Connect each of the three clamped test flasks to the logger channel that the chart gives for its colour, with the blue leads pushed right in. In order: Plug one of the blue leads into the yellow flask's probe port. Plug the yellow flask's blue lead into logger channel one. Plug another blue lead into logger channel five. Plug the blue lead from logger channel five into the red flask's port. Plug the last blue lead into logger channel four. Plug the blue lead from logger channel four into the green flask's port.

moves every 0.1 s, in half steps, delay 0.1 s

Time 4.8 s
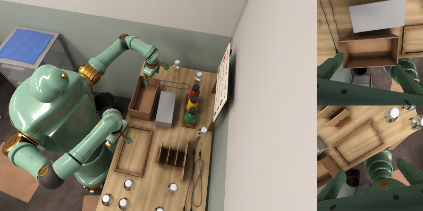C559 R459748347499600500450500414110e410699294 L497759450501600500450500413110e455735501

hold
B502502505
B506507517
R502500502 L502500502 B512513533
B517520548
B520524559
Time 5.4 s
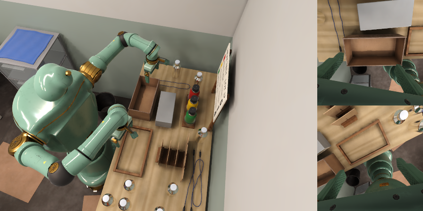C559 R466748355499600500456500410110e419699297 L498759460501600500456501410110e453734507

B522527564
B522527565
B520524559
B517521550
B513515537
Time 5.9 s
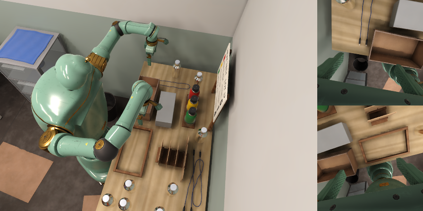C559 R488748386499600500477499403110e455699318 L495759496501600500478500403110e441735530

B507508520
hold
hold
hold
hold
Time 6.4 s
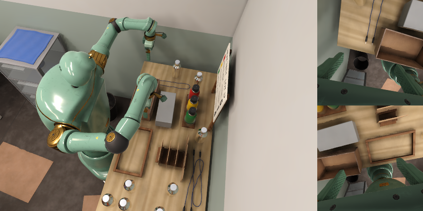C559 R492748393499600500482500402110e465698327 L493759503501600500483500402110e436735537

hold
hold
hold
hold
L500504500500498500500
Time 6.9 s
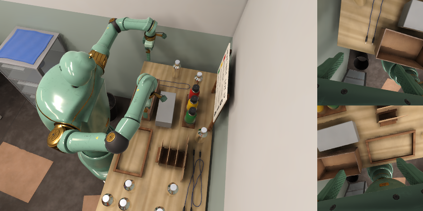C559 R492748393499600500482500402110e465699327 L493759503501600500483500402110e436735537

L498510499497496501500
L498516499496494503500
L499524497495492502500e499520497
L499530493494490504500e498528499
L500536487491488505500e504532496
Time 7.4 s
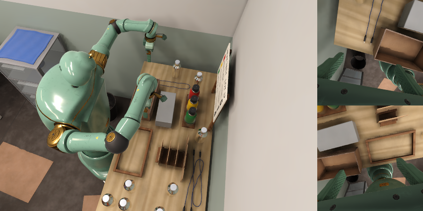C559 R492748393499600500482500402110e465698327 L494764503500600497488497401110e436737537

L503542481491488505500e504534496
L506546474491488505500e508540493
L506550465490490506500e514544489
L509552455490492506500e521546486
L511552445490492506500e527546482
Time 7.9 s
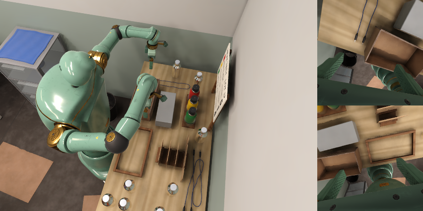C559 R492748393499600500482500402110e465698327 L495776496494599488499488401110e438747535

L515550434490494506500
L517548426491498505500
L517544417492502503500e545538469
L518538410495504502500e551530465
L517530408497506501500e556522463
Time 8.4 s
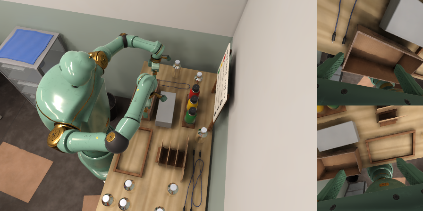C559 R492748393499600500482500402110e465698327 L499790477489598481502481402110e448758528

L514526409501508498500e557514461
L512520412502510496500e557506461
L510516418504510496500e555498460
L508512426505510494500e553490461
L507510432508512493500e550484462
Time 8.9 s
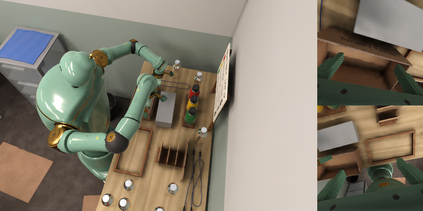C559 R492748393499600500482500402110e465699327 L503796454489598485494485401110e464760518

L504508442509512491500e546480465
L505506453510510489500e540478469
L505504462509508491500e534476472
L503502470509506491500e529476474
L503502477508506493500e523480480
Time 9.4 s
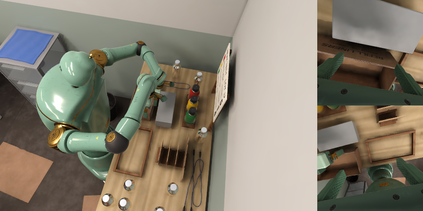C559 R492748393499600500482500402110e465699327 L505798440496600495484495401110e476755508

L503502486507504495500e517484484
L503500490504502496500e512488490
L500498496502502496500
hold
L500498500
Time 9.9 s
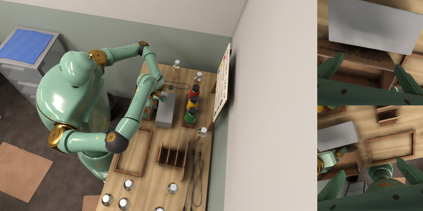C559 R492748393499600500482500402110e465699327 L505799437500600500481500402110e480751504

hold
hold
L496516500500500500460
L493534501500498500460
L491550500500498500460
L491558500500498500483
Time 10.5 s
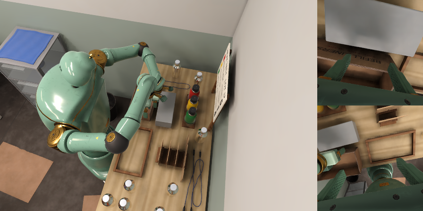C559 R492748393499600500482500402110e465699327 L505804437500600500482500402070e479753504

L494560499
L497558501
L498556499
L500552500
L503540499
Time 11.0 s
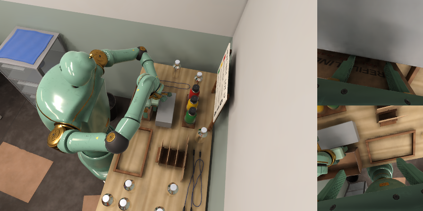C559 R492748393499600500482500402110e465699327 L504820437499600500482500402064e476762504

L505528498
L508516497498502499500
L513508497
L518504495
L524506496
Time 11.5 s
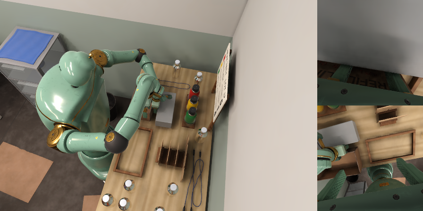C559 R491747393499600500482500402110e465699327 L505825437500600500482500402064e475766502

L531508495
L533508492
L533504492
L532500494
L532500494
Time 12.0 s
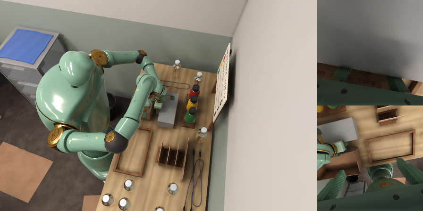C559 R491748393499600500482500402110e465699327 L509827436500600500482500402064e476767500

L535500493500502500500
L532498494
L529496495
hold
L513496497
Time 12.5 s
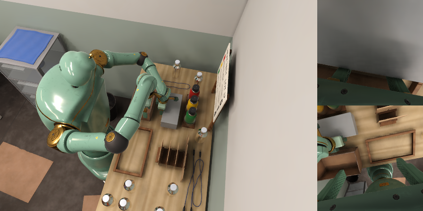C559 R492748393499600500482500402110e465699327 L516827435500600500481500402064e478767497

hold
hold
L488494505
L475492514501500503500
L475492537503500508500
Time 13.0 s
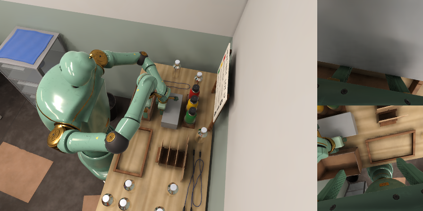C559 R492748393499600500482500402110e465699327 L515827436500600500481500402064e478767497

L489492564504500511460
L503492589502502514460
L509496603503502517473
L509500612505500518500
L508504611505500518500
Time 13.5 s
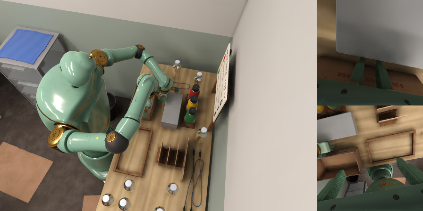C559 R492748393499600500482500402110e465699327 L514825456489599502480500402023e473762508

L507506613506500519500
L508506611506502519500
L508506602505502518500
L507504590504500515500
L504502569504500511500
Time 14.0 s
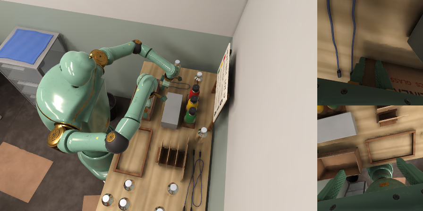C559 R492748393499600500482500402110e465699327 L515827485472596505480500402023e468758515

L502502546504500506500
L501500521
hold
hold
hold
L500516504
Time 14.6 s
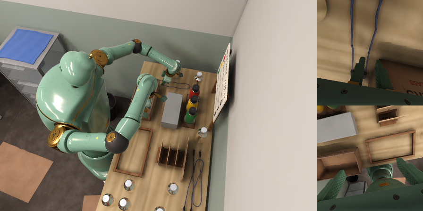C559 R492748393499600500482500402110e465699327 L516827494468594507480500402023e468757515

L501532507
L502536505
L501530503499500497500
L499520502
L500510500
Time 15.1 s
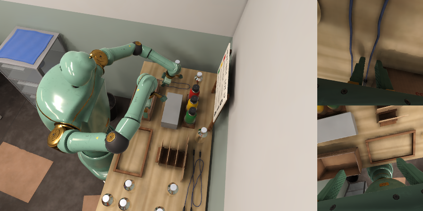C559 R492748393499600500482500402110e465699327 L516834495468595507480500402023e468761513

L500504500500500500500
L498504499
L498504499
L500504500
hold
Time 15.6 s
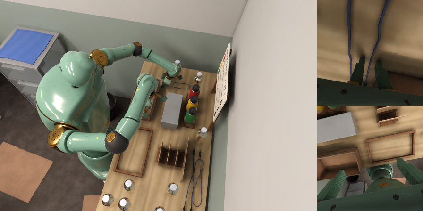C559 R492748393499600500482500402110e465699327 L516836495468595507480500402023e468762513

hold
hold
L498502499
L498498499500500500478
hold
hold
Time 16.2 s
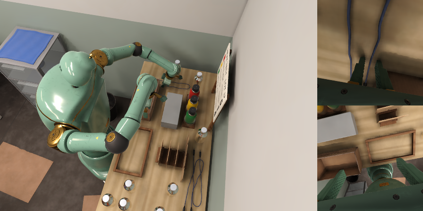C559 R492748393499600500482500402110e465699327 L516836495468595507480500402018e468762513

hold
L503498499498500499500
L515496496497500496500
L530494493498500490500
L553494488497500483500
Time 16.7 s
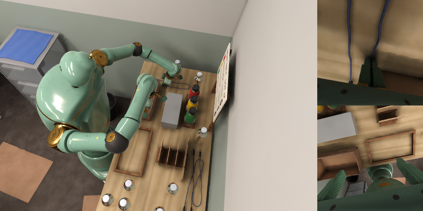C559 R492748393499600500482500402110e465699327 L517836494469595506480499402003e469762512

L569496483496500480500
L579500481495500478500
L581502480495500475500
L581502480495500473500
L572502485496500476500
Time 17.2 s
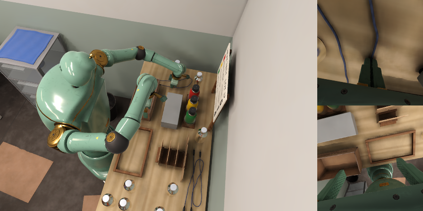C559 R492748393499600500482500402110e465699327 L535835490486599502480499402003e475763505

L555500487498500481500
L538500492499500488521
L520500496499500493500
hold
L500498500
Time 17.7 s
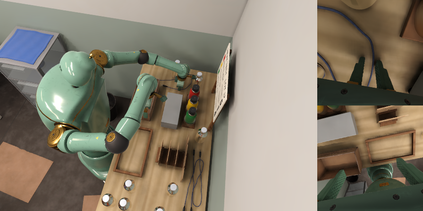C559 R492748393499600500482500402110e465699327 L548836488499600500480500402024e479764498

L498496499501500498504
L493484501
L485470504
L473450509499500497500
L457440514
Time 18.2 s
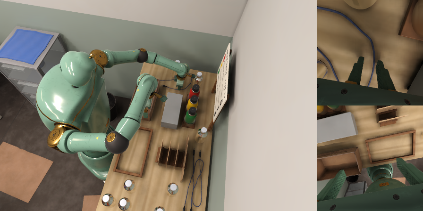C559 R492748393499600500482500402110e465699327 L547833488500600500480500402028e477763501

L435444523
L417456528498498504500
L405470533499498506500
L400484535500498509500
L398494539500498513500
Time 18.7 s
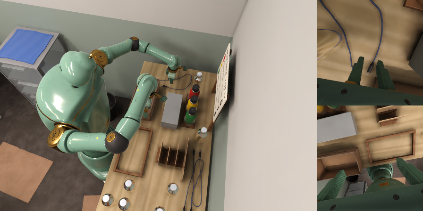C559 R492748393499600500482500402110e465699327 L530820494501600500480501402028e463755521

L399502542502498519500
L401512542505496527500
L408520541505496534500
L421524537504496533500
L436522531504498529500
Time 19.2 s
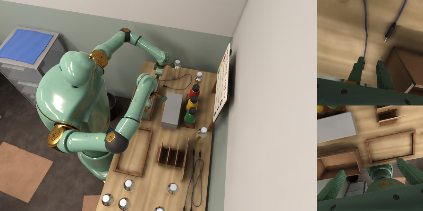C559 R492748393499600500482500402110e465699327 L504822504483599503483500401028e450748530

L454516522505498522500
L471510514504498515500
L486504506501500507500
hold
L497500501
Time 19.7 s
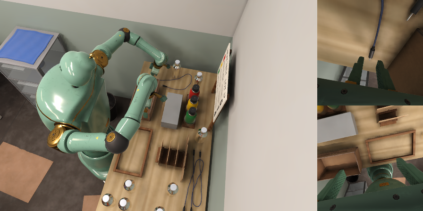C559 R492748393499600500482500402110e465699327 L494826510467594505485500401028e449748531

hold
hold
L496508498
L494520499500498500500
L492528498501496503500
L492532498
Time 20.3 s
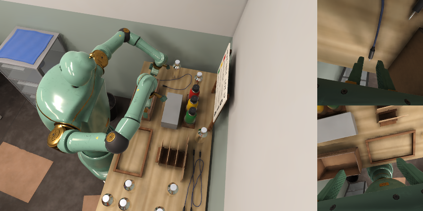C559 R492748393499600500482500402110e465699327 L493828510466594505485500401028e449749531

L494528499
L496522498
L498514499
L500510500
L500506500
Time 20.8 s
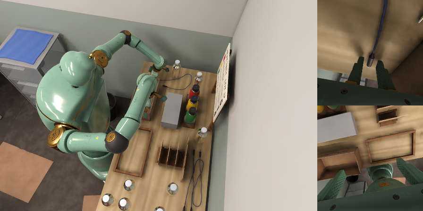C559 R492748393499600500482500402110e465699327 L492835509465594505486500401028e450752529

hold
hold
L500498500501500498472
hold
hold
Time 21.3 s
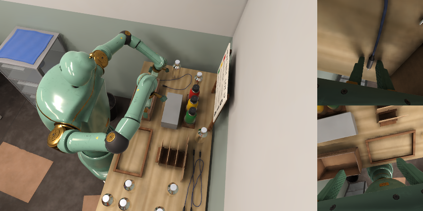C559 R492748393499600500482500402110e465699327 L492835509466594505486500401011e450752529

hold
L500496500
L500482500498500499500
L500462500499500497500
L502436496498500495500
L507414490497502492500
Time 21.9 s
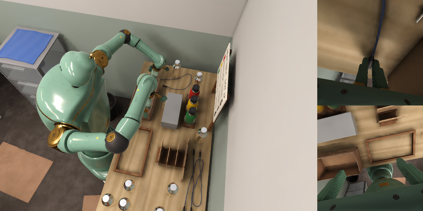C559 R492748393499600500482500402110e465699327 L492832509467594505486500401010e449750530

L518406478497502487500
L530406466498502486500
L544414448497502483500
L554430435496502480500
L563446422495502478500
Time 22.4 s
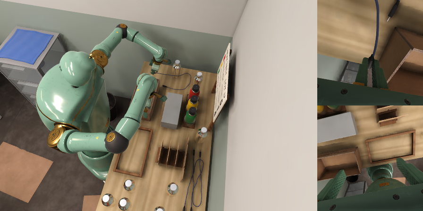C559 R492748393499600500482500402110e465699327 L498808502479598503484500401010e447742533

L568456417496502476500
L571462415496502471500
L571464415494502468500
L569464418492502462500
L565466423492502462500
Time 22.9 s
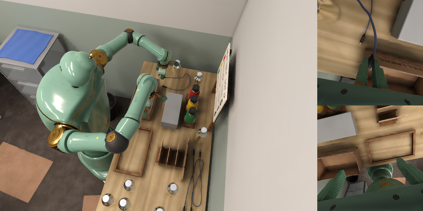C559 R492748393499600500482500402110e465699327 L516796481503600500483501401010e459747526

L561468427491502460500
L558470433491502460500
L553472439491502460500
L548472443493502461500
L547474445493500461500
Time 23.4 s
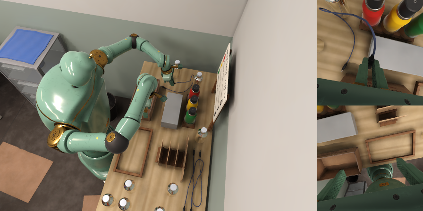C559 R492748393499600500482500402110e465699327 L533788462536593493481500402010e466751519

L548474448490500462500
L549478451490502462500
L550480453493502461500
L551484456493502461500
L551486460491502460500
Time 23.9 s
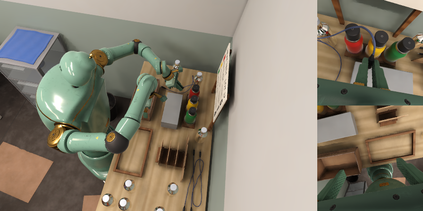C559 R492748393499600500482500402110e465699327 L546782449566574487481500402010e470758513

L553492466491500460500
L554498471493500461500
L554504476492502462500
L549508482492502467500e496528480
L537508489495500475500
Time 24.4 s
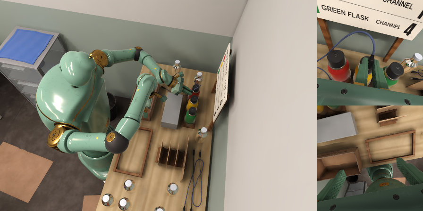C559 R492748393499600500482500402110e465699327 L561780440587547482480500402010e471768507

L522506495497500483500
L510504498
hold
hold
hold
